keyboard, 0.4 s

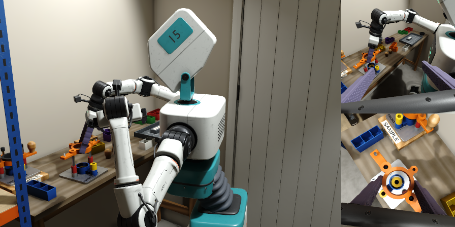R -372 549 1371, -36 93 -9, -27 -1 96, 83. L -161 367 1124, -6 46 89, 97 -16 16, 128. Base. Camera 1515, 0 28 96, 100 0 0

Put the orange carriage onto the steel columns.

R> f17 x10
